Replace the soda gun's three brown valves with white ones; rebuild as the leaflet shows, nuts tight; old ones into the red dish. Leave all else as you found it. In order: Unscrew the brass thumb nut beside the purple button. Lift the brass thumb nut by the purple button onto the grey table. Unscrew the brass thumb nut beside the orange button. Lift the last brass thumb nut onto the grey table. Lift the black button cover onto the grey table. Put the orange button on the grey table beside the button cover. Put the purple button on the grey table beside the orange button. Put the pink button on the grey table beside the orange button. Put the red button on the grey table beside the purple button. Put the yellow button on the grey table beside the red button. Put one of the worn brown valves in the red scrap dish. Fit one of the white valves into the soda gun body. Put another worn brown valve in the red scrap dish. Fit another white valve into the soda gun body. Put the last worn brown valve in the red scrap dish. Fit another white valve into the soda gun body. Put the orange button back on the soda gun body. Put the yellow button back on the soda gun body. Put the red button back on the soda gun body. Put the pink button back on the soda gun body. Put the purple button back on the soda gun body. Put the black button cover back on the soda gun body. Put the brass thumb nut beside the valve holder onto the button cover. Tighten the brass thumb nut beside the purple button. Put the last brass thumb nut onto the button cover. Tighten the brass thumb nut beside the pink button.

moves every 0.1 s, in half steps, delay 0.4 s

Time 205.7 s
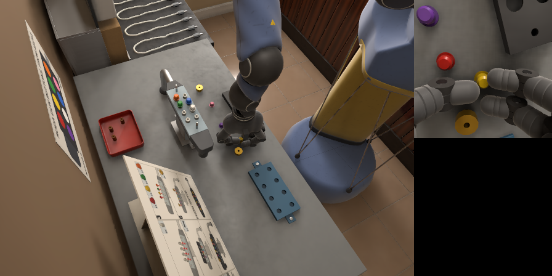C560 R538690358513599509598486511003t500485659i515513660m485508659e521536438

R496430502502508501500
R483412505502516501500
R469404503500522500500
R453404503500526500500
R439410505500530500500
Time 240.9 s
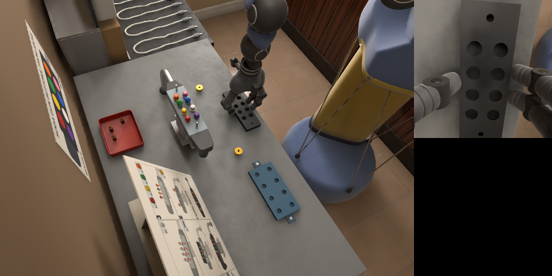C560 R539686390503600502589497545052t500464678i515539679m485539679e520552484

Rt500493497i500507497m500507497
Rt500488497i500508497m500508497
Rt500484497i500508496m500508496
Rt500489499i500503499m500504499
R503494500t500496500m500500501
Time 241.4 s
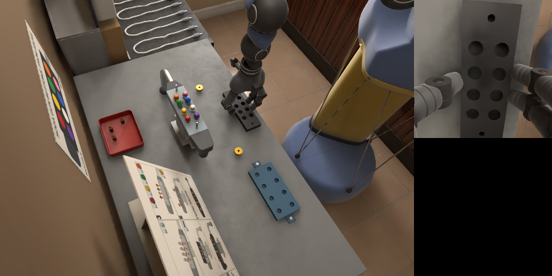C560 R539686390503600502589497546051t500466678i515540680m485540679e520552484

R502486501t500501501i500499501
R502476501i500499501m500498501
R502466501498500499500m500499500
R503464500i500499500
R502474501
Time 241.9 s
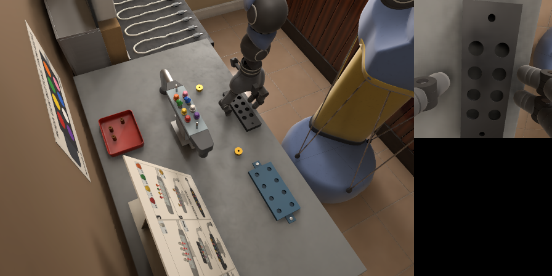C560 R539685390503600502589496546073t500451675i515547676m485547677e520552484

hold
hold
hold
R501480498501506498500t500504495i500496494m500496494
R500460497503514500500t500508489i500488483m500488483
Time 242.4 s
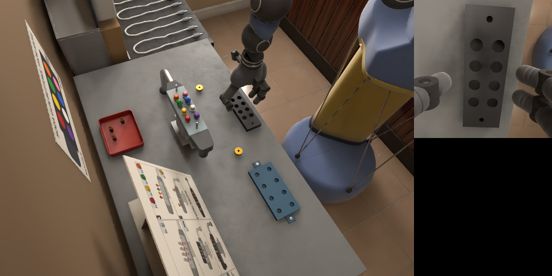C560 R539679390503600501589496546071t500453676i515546677m485546677e523547486

R486438491505526497500t500511484
R470426486508536494500t500508494i500500501m500500501
R452420476509540492500t500498501i500500497m500500497e514458483
R438424468508540494500t500498501i500499497m500499497e524428461
R427432463506538492500t500499496m500497493e522432451
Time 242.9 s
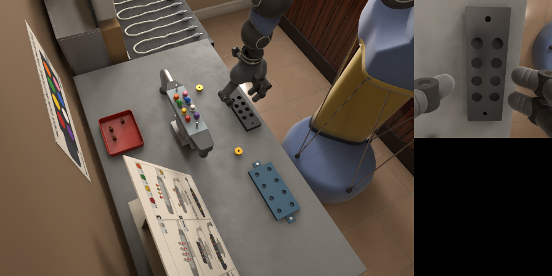C560 R539674389504600502592495539055t500459668i515536666m485536666e524545486

R421440461506536492500t500503495i500501500m500501500
R415450459503534493500t500504497i500498499m500498499
R410458458502532494500t500501498i500499499m500499499
R412466459502530494500t500500501i500499499m500499499
R416472457502528494500t500504498i500496498m500496498
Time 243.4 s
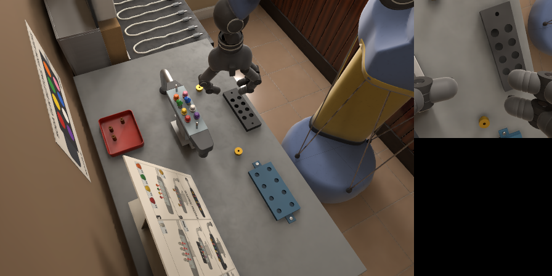C560 R523656382513599506599487505049t500463662i515534661m485534661e529531479

R427484463503524497500t500500499i500501500m500501500
R440496472503520497500i500501500m500501500
R461506481501512498500
R478512490500506500500
R491508495
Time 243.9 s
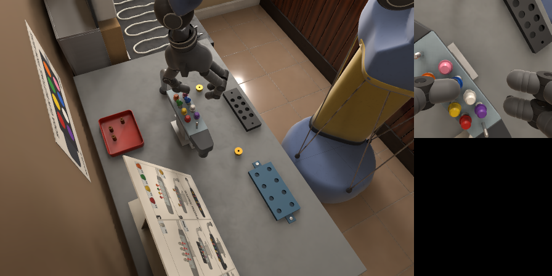C560 R498647370522598505595480475042t500467659i515532659m485532659e527528462

R500502500499502502500
hold
hold
hold
hold
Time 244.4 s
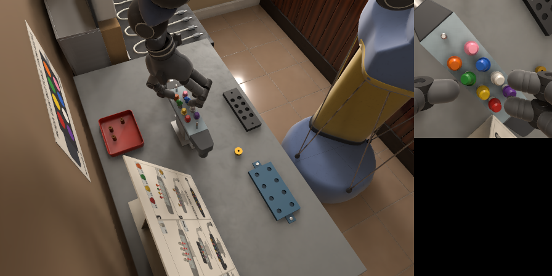C560 R492649367523597504593479469046t500465659i515533660m485533660e525529457

R502498501
R503502503
R506506502
R506508502
R504508501
R503508503
R504506501
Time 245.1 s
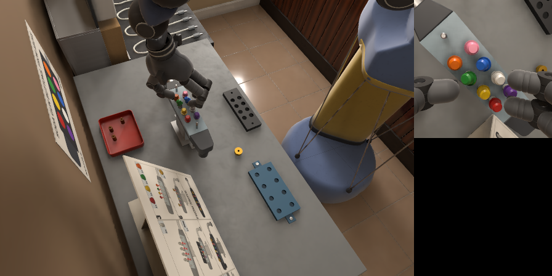C560 R492649367523597504593479469046t500465659i515533660m485533660e525530457

R507504501
R510502498
R511498499
R510496500
R507496501
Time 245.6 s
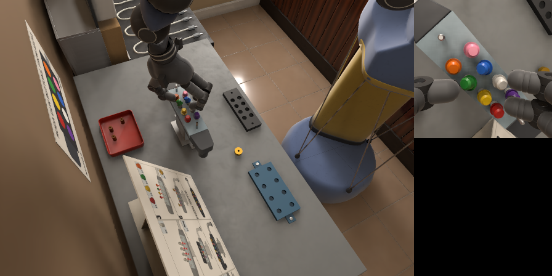C560 R493652367523597504593479469046t500465659i515533660m485533660e524532458

hold
hold
hold
R502486501
R503476503497498503500
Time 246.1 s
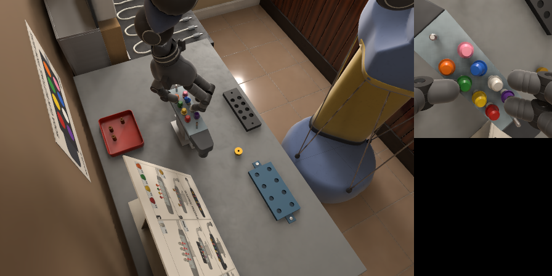C560 R494653366523597504593479469046t500465659i515533660m485533660e524532458

R511474506499498517500
R518480512501496534500
R526490516500496544500
R526502516499494546500
R520512514499496536500
R512514507501498521500
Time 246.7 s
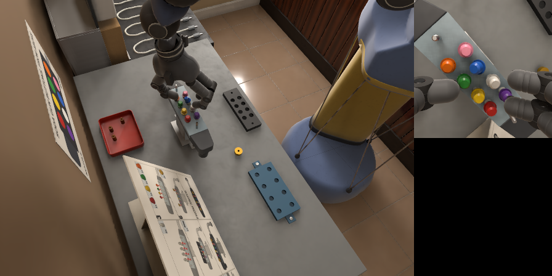C560 R495650367515599504594486470046t500465659i515534660m485533660e525530461

R506508502500498510500
hold
hold
hold
hold
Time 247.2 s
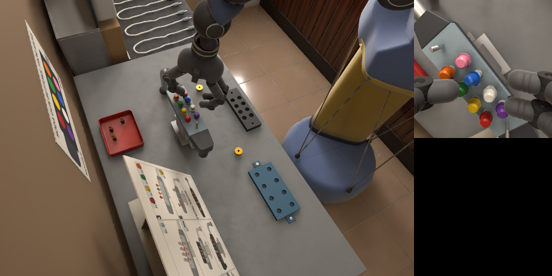C560 R498652370486599504595515473046t500465659i515534660m485534660e529526467

hold
R504496501
hold
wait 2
R503500503
R503504503
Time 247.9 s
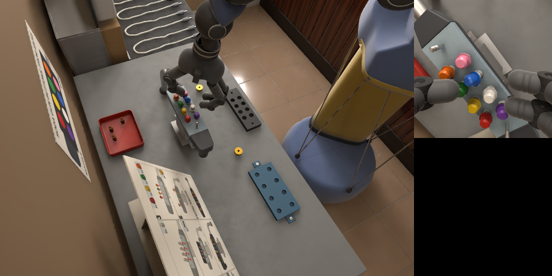C560 R498652370485599503595515474046t500465659i515534660m485534660e529526467

R503506503
R503506503500502500500
R503506503
R503506500
R506506499
R508502499503500500500
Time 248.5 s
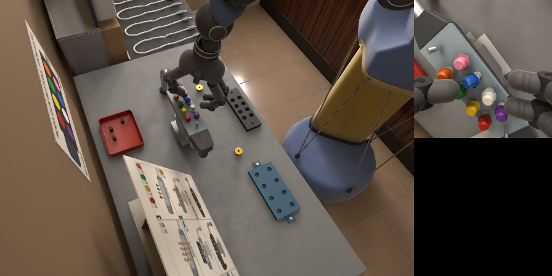C560 R499653370485599503595515474046t500465659i515534660m485534660e529526467

R511498499
R513496497
hold
hold
hold
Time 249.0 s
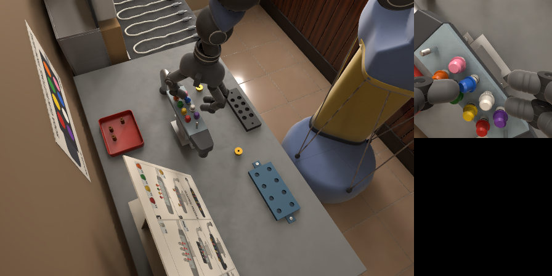C560 R499655370485599504595515473046t500465659i515534660m485534660e528527466

R504498501
R504496501
R504488501498500499500
R502476501498500496500
R500464503496500492500
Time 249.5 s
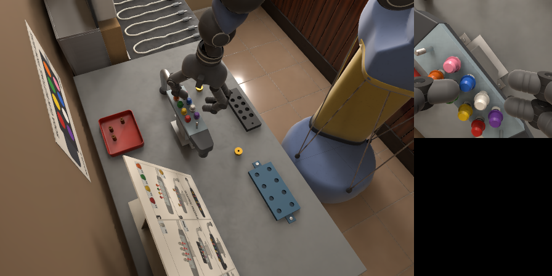C560 R500655370485599505595515473046t500465659i515534660m485534660e528527465

R500456503496500489500
R502456501496500489500
R502462501498500490500
R502476501
hold
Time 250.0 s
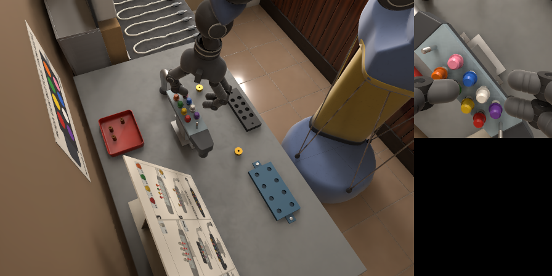C560 R500651370489599503596511473046t500465659i515534660m485534660e529526468

hold
hold
hold
R515490507498490499500t500496507i500509513m500509513e504496508
R527488514500478497500t500490516i500507515m500507515e508496519
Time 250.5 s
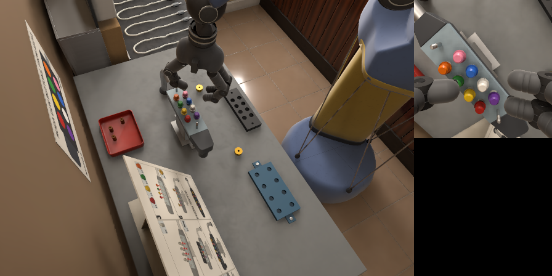C560 R500645370495600501596505473046t500465659i515534660m485534660e530526471

R550504528500468497500t500489515e505508532
R569530536499460494500i500505506m500505506e497522542
R580552542499458494500t500497503i500504503m500504503
R582564541499460494500
R578568540501464496500
R578570540501464496500
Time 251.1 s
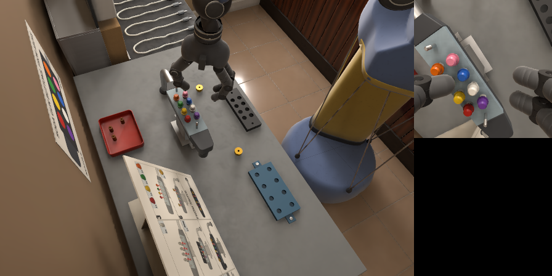C560 R505645372496600500599504486063t500456672i515542674m485542674e532525475

R577572539501464496500
R571572537501466496500
R560566531501470496500
R548558526503476497500
R533544517503484497500
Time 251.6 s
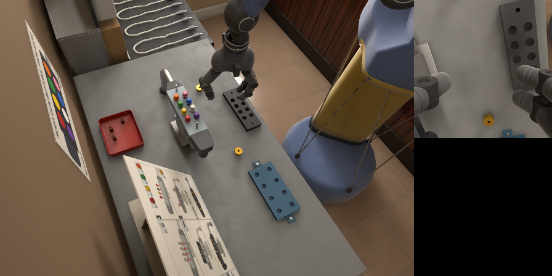C560 R525661383500600500598500521070t500453676i515546677m485546677e530532484

R521530509501492498500
R510514503
hold
hold
hold
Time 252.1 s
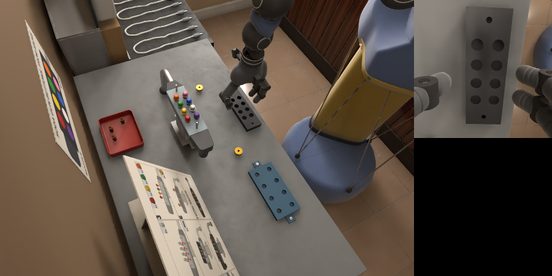C560 R539678390503600502590497544070t500453675i515546677m485546677e525541484

R503510500e497506497
R503524500
R503526500
R501518498
R503508500
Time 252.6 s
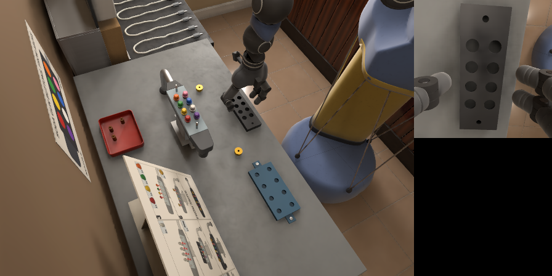C560 R540680390503600502589496545070t500453675i515546677m485546677e525542484

hold
hold
hold
Rt500507501i500495501m500495501
Ri500496502m500496502
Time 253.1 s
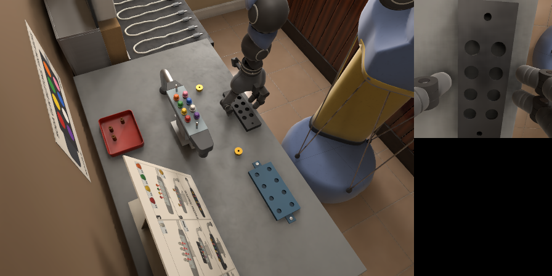C560 R540686390503600502589496545070t500453675i515546677m485546677e522546482

Rt500507501i500496501m500496501
Rt500508501i500495501m500495501
Rt500508500i500494500m500494500
Rt500508500i500494500m500494500
Rt500509499i500494500m500493500
Rt500509499i500494500
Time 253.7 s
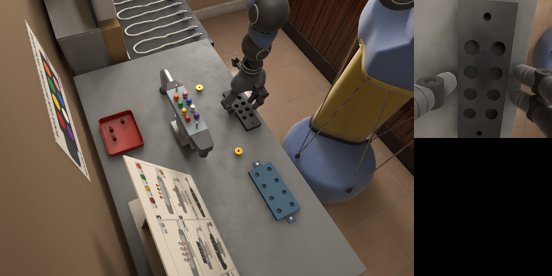C560 R540686390503600502589496545060t500459676i515542678m485542678e522546482

Rt500511499
Rt500512498
R502498501t500513497
Rt500514496
R502496501
R503486500
R503470500
R497446497
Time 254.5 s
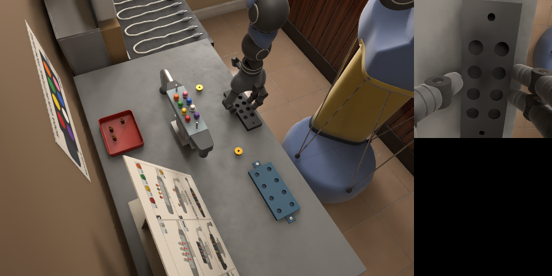C560 R540686390503600502589496545051t500466678i515540679m485540679e522546482

R488426493
R470412483
R451408475
R435410465e520456491
R428418462e515460481
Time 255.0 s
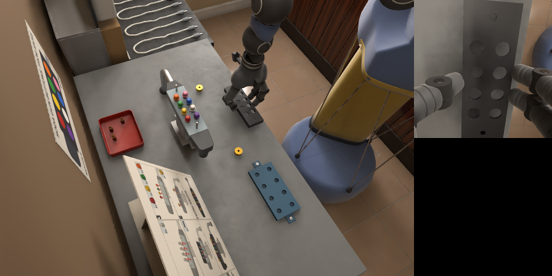C560 R540678390503600501589497545051t500467677i515541679m485541680e525542483

R420426458e510466472
R419434457e505472465
R413438455e501474454
R411448454e499478448
R411460454e495484439
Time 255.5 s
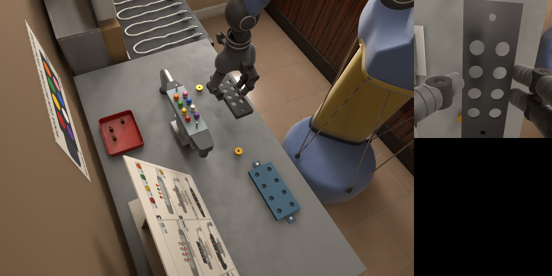C560 R524656382504600502589496545051t500467677i515541679m485541680e531529482

R419474457499500502500e494490441
R438498468
R461518481
R482528493
R497522500
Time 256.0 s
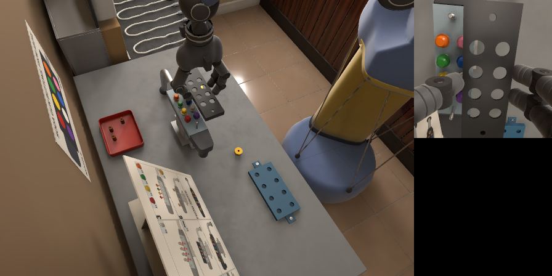C560 R501644370504600502589495545051t500467677i515541679m485541680e532522470

R504512501
hold
hold
hold
hold
